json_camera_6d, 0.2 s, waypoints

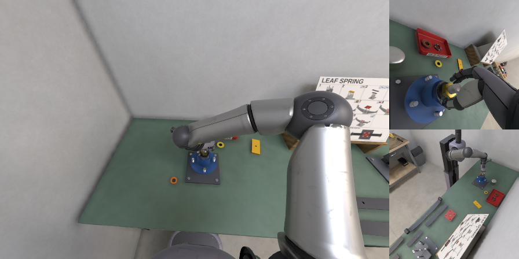R 42 91 563, 0 66 75, 85 -40 35, 42, tips 13 12 105, 20 67 106, 6 66 105, -8 34 55. Base. Head 4 49. Camera 646, 0 -66 -75
{"arm": {"position": [0.042, 0.091, 0.563], "rotation": [-0.534, -0.635, 0.558, 0.846, -0.401, 0.353], "gripper": 0.042, "thumb": [0.013, 0.012, 0.105], "index": [0.020, 0.067, 0.106], "middle": [0.006, 0.066, 0.105], "ring": [-0.008, 0.034, 0.055]}, "base": [0.000, 0.000, 0.000], "head": [0.075, 0.849]}

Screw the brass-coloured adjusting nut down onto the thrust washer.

{"arm": {"position": [0.042, 0.091, 0.562], "rotation": [-0.926, -0.284, 0.250, 0.378, -0.694, 0.612], "gripper": 0.041, "thumb": [0.013, 0.012, 0.105], "index": [0.020, 0.067, 0.106], "middle": [0.006, 0.066, 0.105], "ring": [-0.008, 0.034, 0.055]}, "base": [0.000, 0.000, 0.000], "head": [0.075, 0.849]}
